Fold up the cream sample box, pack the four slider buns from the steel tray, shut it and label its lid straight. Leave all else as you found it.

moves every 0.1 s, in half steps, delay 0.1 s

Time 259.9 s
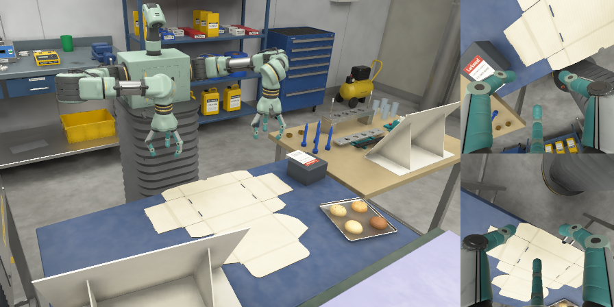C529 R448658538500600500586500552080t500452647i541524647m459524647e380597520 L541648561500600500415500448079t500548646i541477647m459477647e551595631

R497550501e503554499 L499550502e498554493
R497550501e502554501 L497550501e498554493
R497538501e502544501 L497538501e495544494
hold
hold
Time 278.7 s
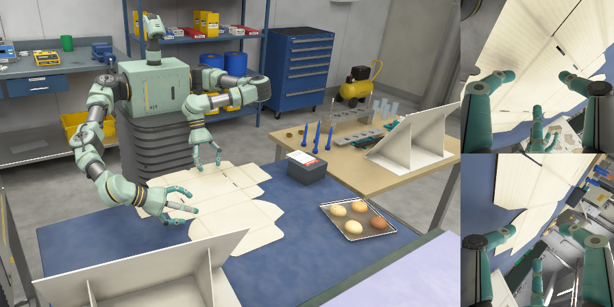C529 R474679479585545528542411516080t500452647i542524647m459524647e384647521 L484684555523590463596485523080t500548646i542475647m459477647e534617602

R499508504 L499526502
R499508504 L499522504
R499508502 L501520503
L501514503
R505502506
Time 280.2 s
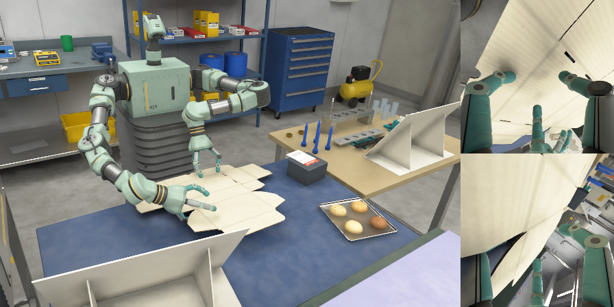C529 R489682487585545528542411516080t500452647i542524647m459524647e390650523 L484690555523590463596485523079t500548646i541476647m459477647e534621601

L499476502
L502472501502500501500
R499496504 L504464493505496504500i500500499
L510462482512488510500
L519474460524476522500i499500500
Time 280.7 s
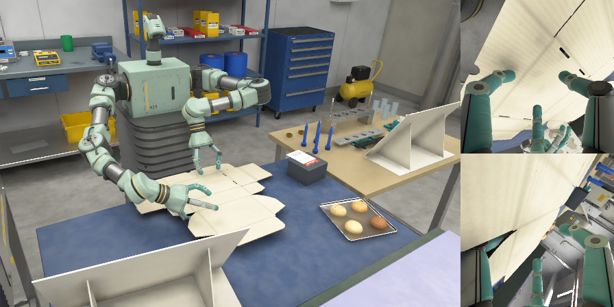C529 R489682488585545528542411516080t500452647i542524647m459524647e390650523 L484684554522591465596486524080t500548646i542476646m459477647e534618602

L529494440536464532500
L535512427544456541500
L536524425544454541500
L526534443534464534500
L517542466521476521500
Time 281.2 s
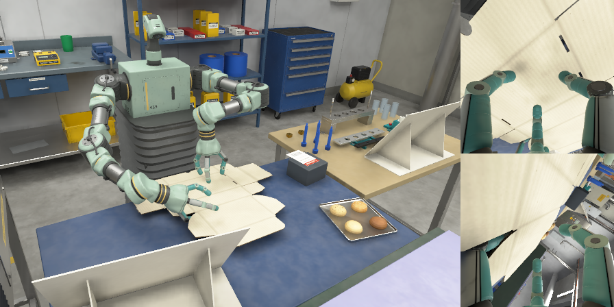C529 R489682488585545528542411516080t500452647i542524647m459524647e390650523 L490687541505600496588498548080t500548646i542476647m459477647e531624599

L509544486
L504536495
L502526501m498499500
Rt500501499
Lm497498501
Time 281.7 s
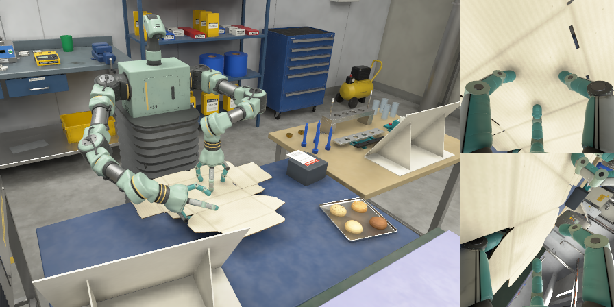C529 R489682488585545528542411516081t500450647i542524647m459524647e390650523 L491692539499600499586501552078t500548646i542476646m461477646e530628598

Rt500502499 Lm496498501
Rt500503500
Lm495498501
R498490508494496500500
R496482520482486498500t500503500 Lm494497501
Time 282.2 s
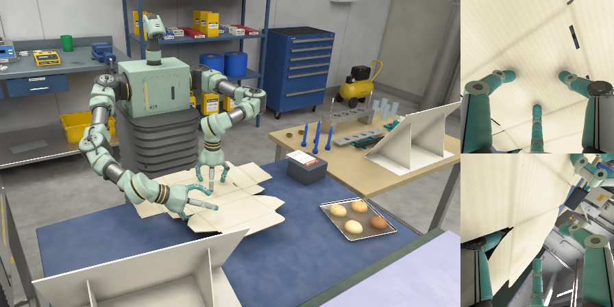C529 R489682488585545528542410516081t500451646i542524647m459524647e391650523 L491692539499600500586501552079t500548646i542476646m461477646e530628598

R493474529470478497500
R491470535464472495500t500504500 Lm493497501
R489472536461472492500 L501514503501500498500i499499501
R488476538459472489500 Lt500500501m492496502
R486478538458474487500 Li498498501
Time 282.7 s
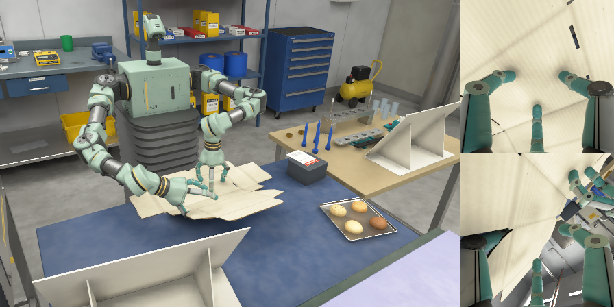C529 R487678494582548531532416544081t500451646i542524647m459524647e385648521 L490692539499600500586501552079t500548646i542477646m460477646e530628598

R484482537459474485500t500504501
R485484535459474485500 Lm492495501
R485486533459474485500t500505501 L503516503
R485486533459476485500t500505500 Lm491495501
R485488533459476485500
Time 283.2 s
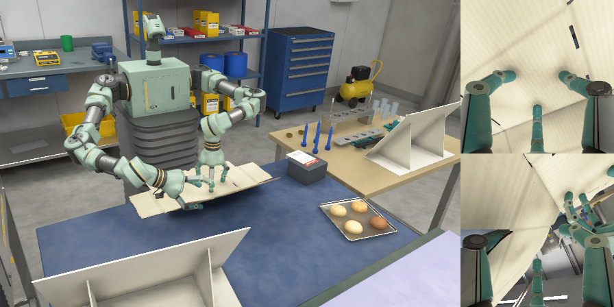C529 R484675500581548532514430570080t500452647i542524647m459524647e378649521 L491692539499600500586501552079t500548647i542476647m459477647e530628598

R483490534459476483500 Lm492495501
R481492534459474483500 Li499498501
R481496534459474485500 Lt500500499m492494500
R481496534457474484500t500503499 L501516504
R479500535457474484500
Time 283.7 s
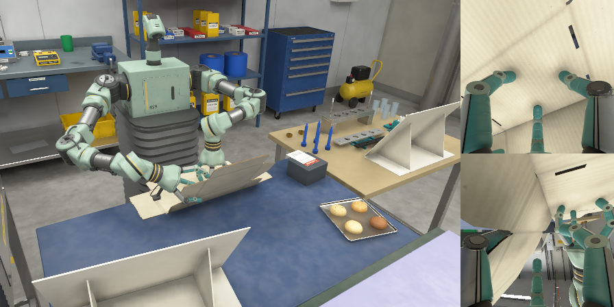C529 R480674506582548532494452588080t500452647i542524647m459524647e371651522 L491692539499600500585501552080t500548646i541476647m457477646e530628598

R479502535457474484500
R477506535459474485500 Lm494494501
R477510535457474484500
R477516535457474484500 Lt500500501i501498501m495494501
R477520533457472484500 Lm496494501
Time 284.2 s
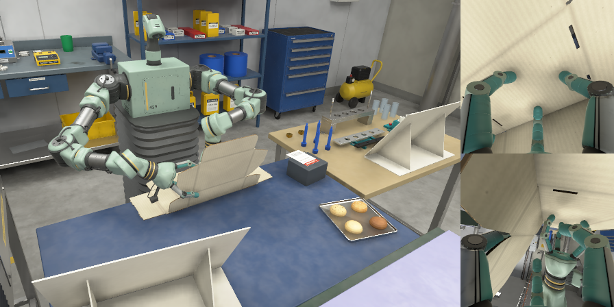C529 R475676511582548531475481595081t500451646i542524647m459524647e363653523 L491692539499600499585501552081t500548646i540476646m456476646e530628598

R480526531457472484500t500505500 Li502497501m497494501
R482532530456474486500 Lm498495501
R486536525464478489500
R490536518475484492500 Lm499496501
R495534509487490496500 Li503497501m500497501
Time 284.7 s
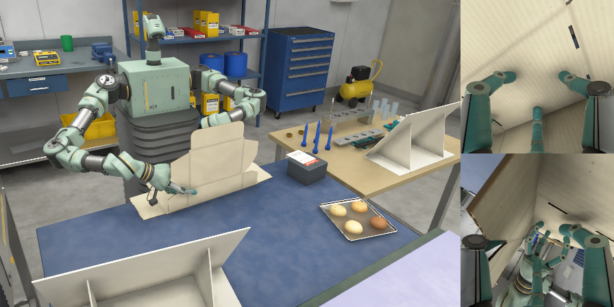C529 R471681516582548531460508592080t500452646i542524647m459524647e359656525 L491692539499600499585501552081t500548647i540476646m455474647e530628598

R496534505492494498500
R497530503496496501500 Lt500501500m501497501
R499528504497498501500 Lm501498501
Rt500505500i507499500 Lm502498500
R503522503i510500500 Li504497501
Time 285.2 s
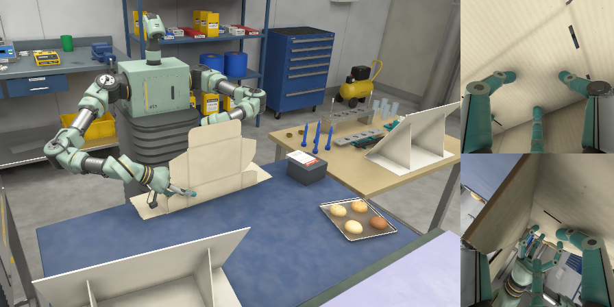C529 R470684516581549532457513589075t500451647i532524646m459524647e358658526 L491692539499600499585501552081t500548647i541476646m456474647e530628598

Ri513501500 Lm503498500
Ri515502500 Lm503499500
Rt500505500i517502500 L501514504i504497501m504499500
R503522503508500502500i519502500 L501508504
R504526501517500507500i520502500 L501500504m505500500
R506530502522500511500i522502500 L499494504i504497501
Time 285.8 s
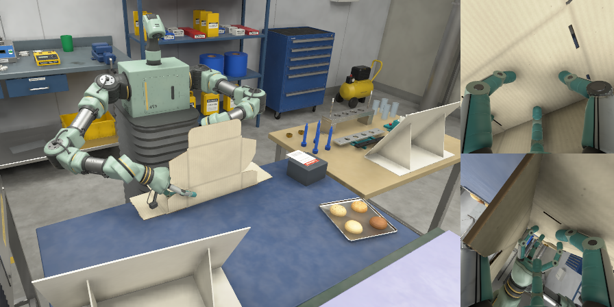C529 R470684516580550533457511589075t500452647i532525646m459524647e360657525 L491692539499600500585501552082t500548647i541476646m456474647e530628598

R504530501523500513500i523503500 L498484508
R503530505518500510500t500504499i525503500 L487472523497504495500m503501500
Ri526503500 L474460542492510491500i500501500m500502500
Ri527503499 L456460568483524482500i498502499m498502500
Ri528502498 L442466587473540471500i497502499m498501500
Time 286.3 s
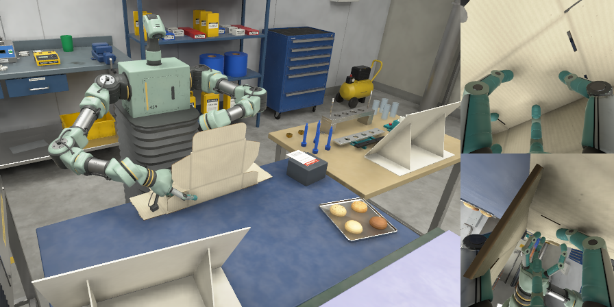C529 R471685515577551539456498590076t500453646i534524647m459524647e363656524 L489688543502600498587499549082t500548647i544474647m460475647e532624599

Ri529502498 L434474599468550463500
Ri531502498 L431480602464556460500i499501500
Rt500504500i532503497 L434488597466554462500
Ri533503497 L444500585470548468500
Ri534504497 L463528560479534479500
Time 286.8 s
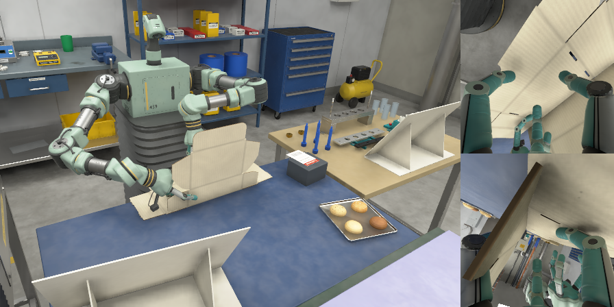C529 R471685515577551539456497590076t500452646i535523647m459524647e364656524 L476683561522593471597483519080t500548647i542476647m459476647e528615597

Ri535504496 L482552530489520488500
Ri536505496 L503556499
Ri537505495 L515542478
Ri538505495 L523514465e512504510
Ri539505495 L523488465498500499500e513488512
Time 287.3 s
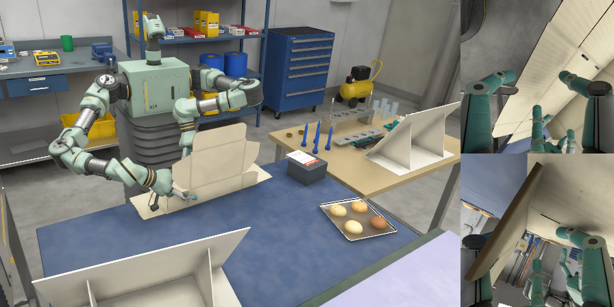C529 R471685515577551539456497590076t500452647i536523647m459524647e364656524 L474691563525589462597477509080t500548647i542476647m459476647e526619595

Ri540505494 L518460474
Ri541506494 L512442481496500499500
L512430481i497502500
Ri542506493 L517430474i494503500
Ri543507493 L524434463i492504500
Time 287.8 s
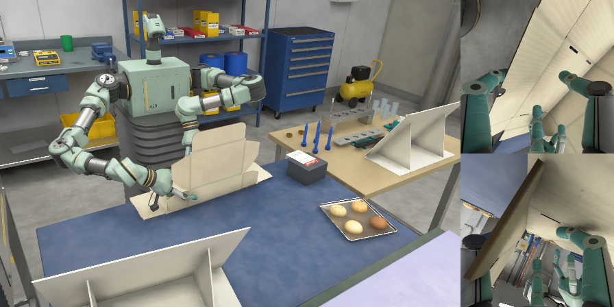C529 R471684515577551539456497590077t500452647i536523646m459524647e364656524 L477683559525588461597477510085t500548647i548473647m459476647e528611597

Ri544507493 L529442455i490505500
Ri545507492 L536454446i489506500
Ri545508492 L540466439i488507499
Ri546508491 L541482435i487507499
Ri546509491 L541498435i486507499
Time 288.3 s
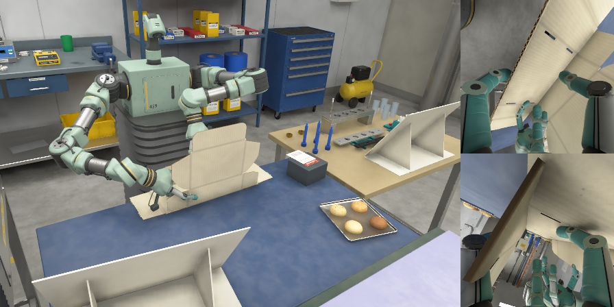C529 R471684515577551539456496590077t500452647i537522646m459524647e364656524 L483675551525588461597477509084t500548647i547473647m459476647e531608600

Ri547509491 L541514437i487507499
Ri547509491 L539524443i487506499
Ri548510490 L528522458
L518514476i489505499
Ri549510490 Li492504499
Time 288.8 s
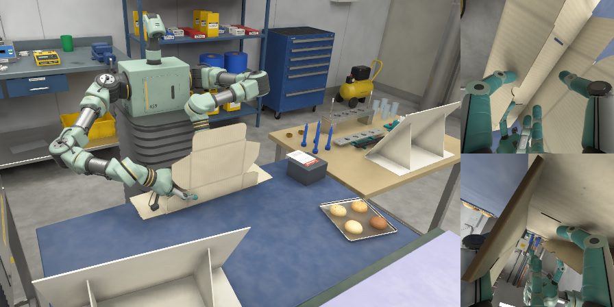C529 R471684515577551539456496590077t500452647i538522646m459524647e364656524 L490677539525589461597477509078t500548647i539477646m459476647e532611601

hold
Li493503500
Li494503500
L493494510i495503500
L475480538499504497500
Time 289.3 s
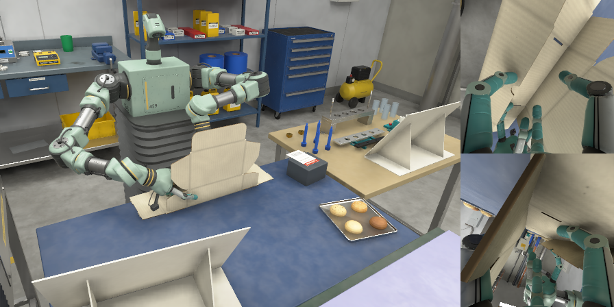C529 R471684515577550539457496590078t500452647i539522646m459524647e364656524 L490677538525589461597477509078t500548647i539477646m459476647e532612601

L460472569i496502500e496468505
Rt500505499 L451478591500504500500i499500500e500466508
L477494600506502508500i502499501e523488528
L527508596516502517500i503499501
L579518590525502527500i505498501
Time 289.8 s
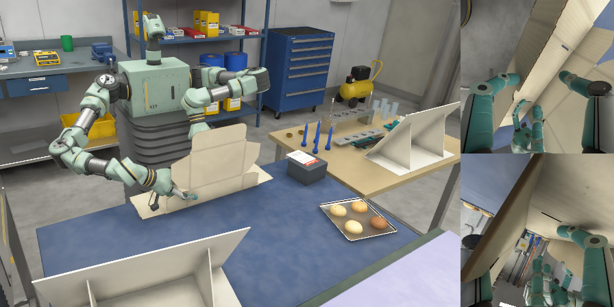C529 R471684515577550539456496590078t500452646i539522646m459524647e364656524 L484674552523589461597478507076t500548647i536479646m459476647e535608605

L610524583532504533500i505498500
Rt500505500 L623526576533504535500i504498500
L625528570533504535500
L611532547527502529500
L589542511519502521500
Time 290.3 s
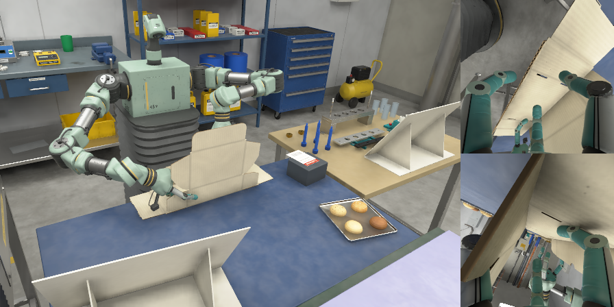C529 R472684515577551539457496590078t500452647i539522646m459524647e364656524 L505679569501598481600499502080t500548647i541476647m459476647e554617632

L564540470
L547526437505500504500
L528508417
L508496408
L484490409
